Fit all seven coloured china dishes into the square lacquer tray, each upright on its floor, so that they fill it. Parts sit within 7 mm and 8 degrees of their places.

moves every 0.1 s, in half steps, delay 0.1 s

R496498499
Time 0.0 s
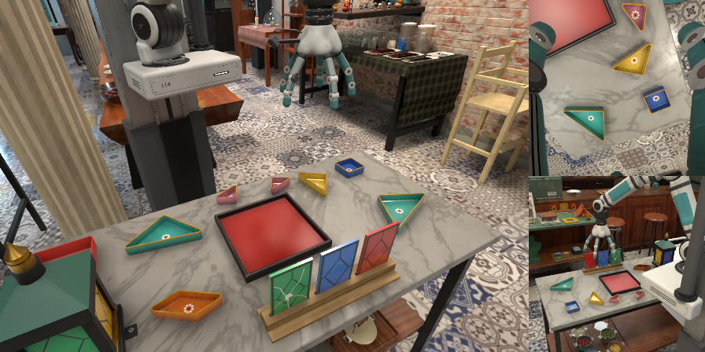C533 R528555424500600500579500561158t500410647i585472647m553573647r447573647l415472647e453439467

Ri502499499l498499499
Ri510497495l490497495
R498498502i519494489l481494489
Ri518494489l482494489
Ri516495489l484495489
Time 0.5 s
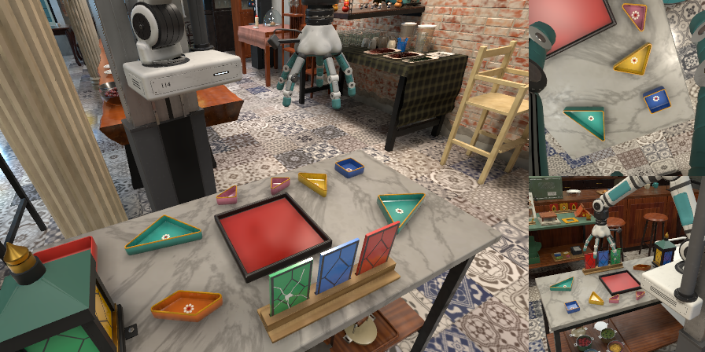C533 R528555424500600500579500561158t500410647i598468640m553573647r447573647l402468640e453439467

Ri512496491l488496491
hold
hold
hold
R500498500500498500500t500504500m498497500r502497500
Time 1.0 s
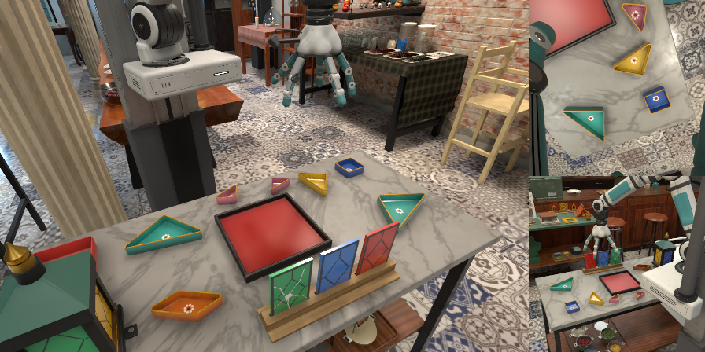C533 R528555424500600500579500561158t500410647i613463629m553573647r447573647l387463629e453439467

R508498499500494500500t500507500m496494500r504494500
R525498496498486502500t500510500m494492500r506492500
R543498494495478503500t500510500m494492500r506492500
R564498491495470503500t500509500m494492500r506492500
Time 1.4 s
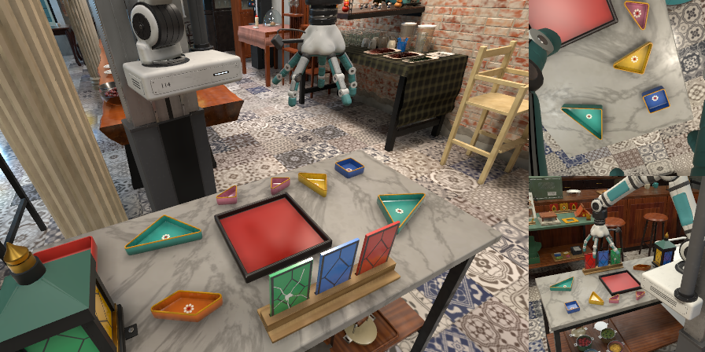C533 R532555423499600499575502567146t500419647i613463629m548565647r452565647l387463629e457441466

R579498488495464503500t500507500m494491500r506491500
R587498489495462503500t500505500m494491500r506491500
R587500489493460503500t500505500m494491500r506491500
R587508489491460503500t500506500m493491500r507491500
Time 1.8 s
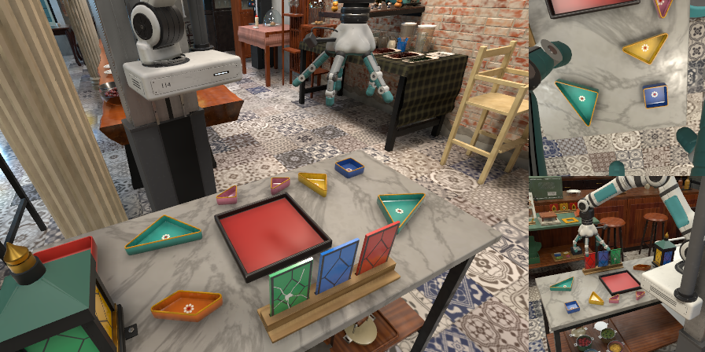C533 R550555421496600495554507584123t500428647i613463629m540555647r460555647l387463629e471450463

R587522487491462503500t500507500m493491500r507491500
R587546487494462501500t500508500m493491500r507491500
R587568487494462501500t500508500m493491500r507491500
R585582488492462499500t500508500m493491500r507491500
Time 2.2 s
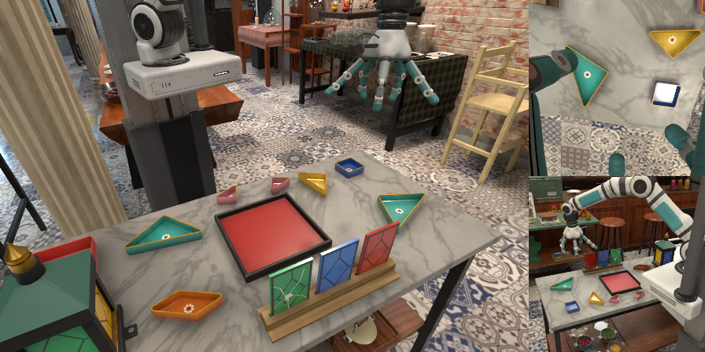C533 R568560418496599489530512595103t500435647i613463629m533546647r467546647l387463629e482461461

R576588489492464499500t500508500m493491500r507491500
R560588493494470499500t500508500m493490500r507490500
R541584494494478497500t500510500m493490500r507490500
R521572497496486497500t500511500m493490500r507490500
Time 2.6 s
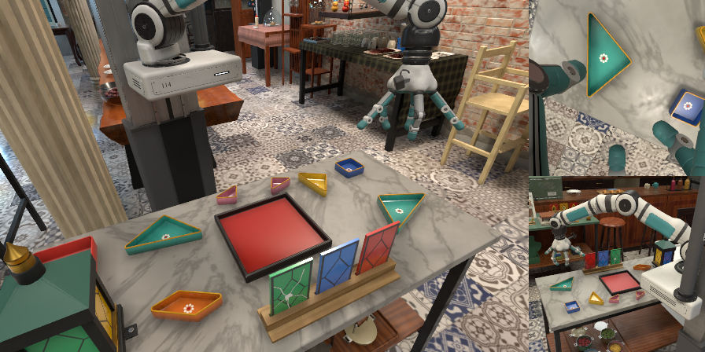C533 R585579416498599484504516599079t500445647i613463629m525535647r475535647l387463629e496482459

R506554499498494498500t500511500m493490500r507490500
R500532500t500511499m493490499r507490499
R498514500t500511499m493490499r507490499
Rt500511500m493490500r507490500
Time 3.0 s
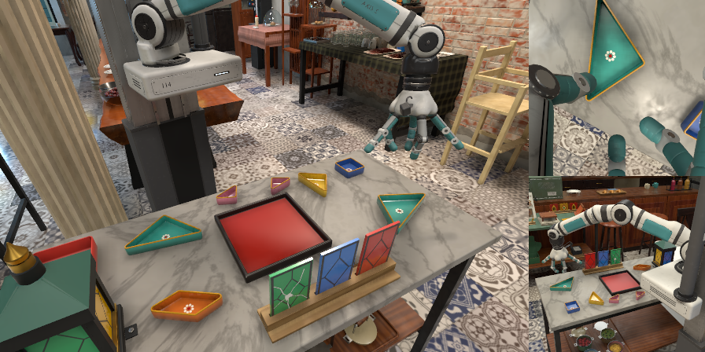C533 R588592416500598482498518598051t500459647i613463629m517524647r483524647l387463629e499491458

R496498499t500511500m494491500r506491500
Rt500511500m497496500r503496500
Rt500511500m497496499r503496499
Rt500511500
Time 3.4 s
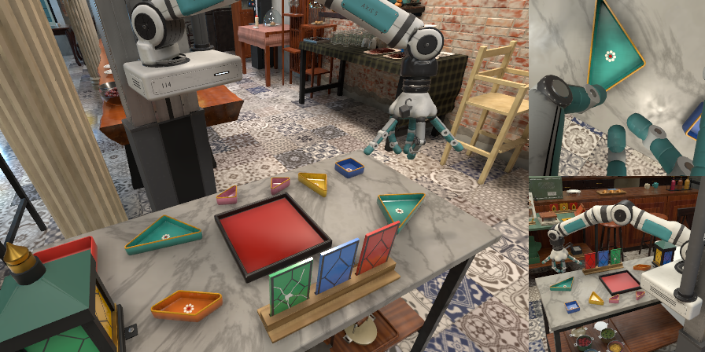C533 R588593415500598482498518598026t500472647i613463629m510514647r490514647l387463629e499491458

Rt500503498m497496498r503496498
R496496501t500512493i498501502m492489493r508489493l502501502
R494494501t500502500i500500499m500500501r500500501l500500499
Ri500500499m502503502r498503502l500500499
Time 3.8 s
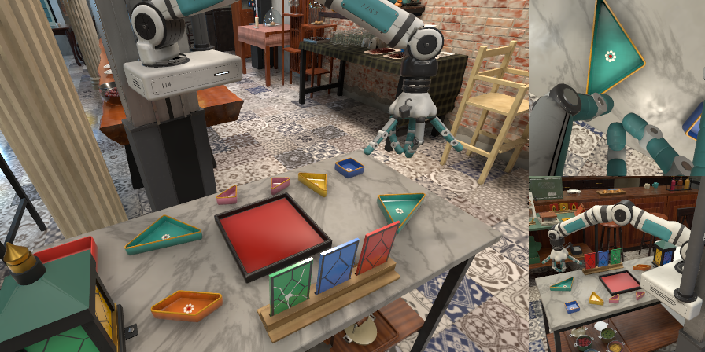C533 R588593416500598482498518598011t500483644i613463629m507509645r493509645l387463629e499491458

Rt500498504i501500499l499500499
Rt500504498i500500501m497497498r503497498l500500501
Rt500501500i501500500m500501500r500501500l499500500
R496500501
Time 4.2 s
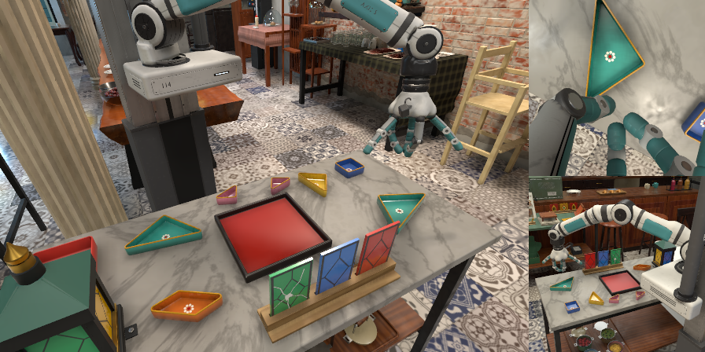C533 R588592415500598482498518598013t500485646i613463629m508511646r492511646l387463629e499490458

R496510501e502516500
R498524500e502532500
R498540500e502544500
R498542500e502546500
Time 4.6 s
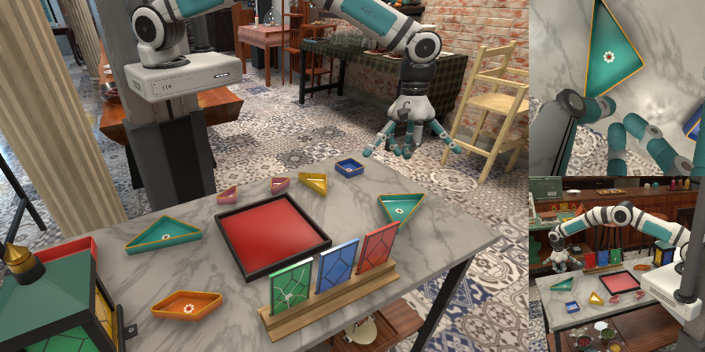C533 R588595416500598482498518598014t500485646i613464629m508512646r492512646l387464629e499493458

R496538501e502544500
R496538501e500544500
R496538501e502544500
R498534500e502542500
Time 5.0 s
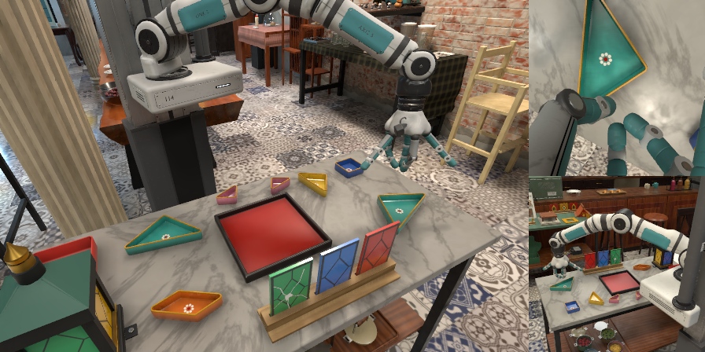C533 R588605416500598482498518598014t500485646i613464629m509512646r491512646l387464629e499502458

R498528500e502538500
R496528499e500536500
R496530501e500538500
R498534502e500542500
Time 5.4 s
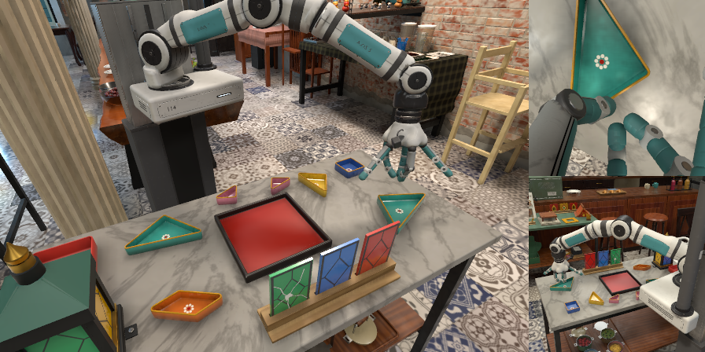C533 R588613415500598482498518598014t500485646i613464629m509512646r491512646l387464629e499510458

R498534502e502542500
R498530500e500538500
R496520499e498532500
Re498520500
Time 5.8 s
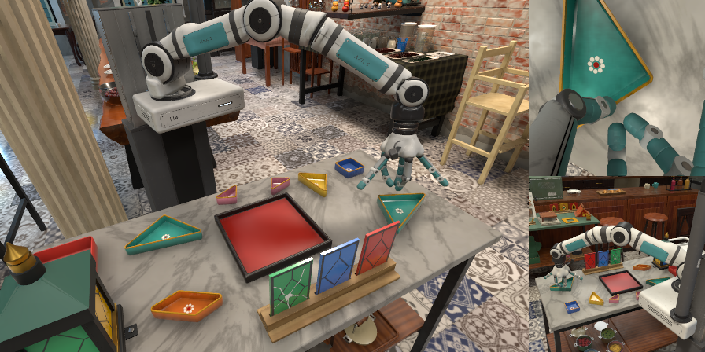C533 R588621416500598482498518598014t500485646i613464629m509512646r491512646l387464629e499519458

hold
hold
hold
hold
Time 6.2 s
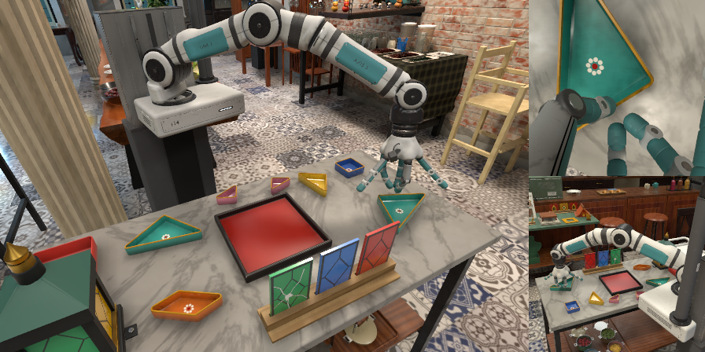C533 R588621416500598482498518598014t500485646i613464629m509512646r491512646l387464629e499519458

R498502500
R498508500
R498518500
R498524498t500501500m499499500r501499500
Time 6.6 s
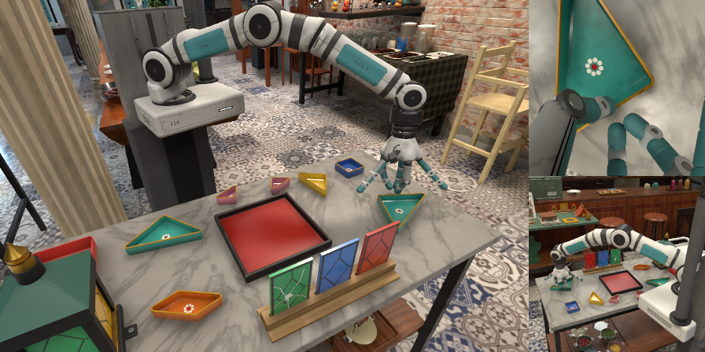C533 R588622415500598482498518598014t500485646i613464629m509512646r491512646l387464629e499520458

R498524498t500504500m497496500r503496500
R496520499
R496512501t500504500m497496500r503496500
R496506501t500499500m497496500r503496500
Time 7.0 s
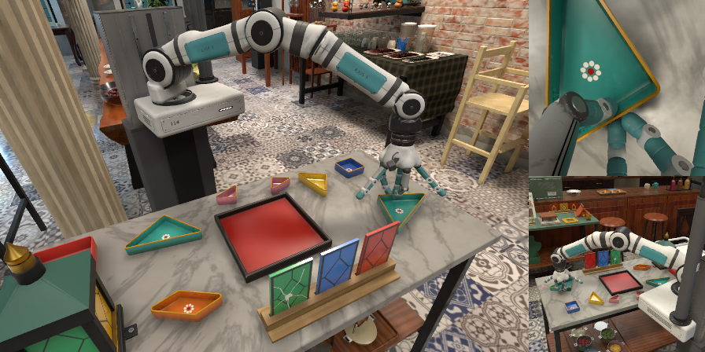C533 R588628415500598482498518598009t500487646i613464629m507510647r493510647l387464629e500523457

Rm496495501r504495501
Rm495494501r504495502
Rt500514493i499500501m492490491r508490491l501500501
R498498500t500526483i496501504m485481480r515481480l504501504
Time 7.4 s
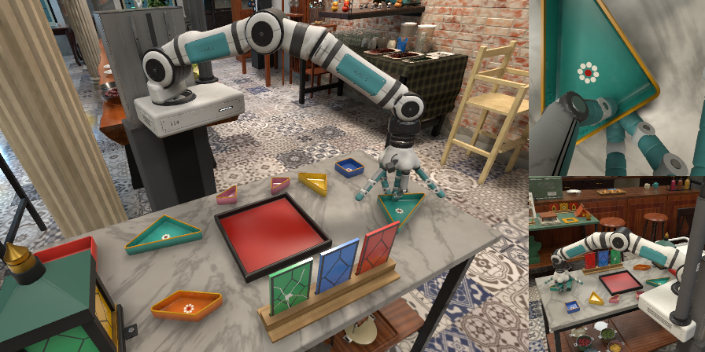C533 R588629415500598482498518598006t500486647i613464629m507507650r493507650l387464629e500524457

R498496500t500534473i493502506m480476470r520476469l507502506
R498486500t500531474i493502506m481476473r519476472l507502506
R496474501t500530476i494502505m481475474r519474474l506502505
R490456499498508500500i494502505l506502505
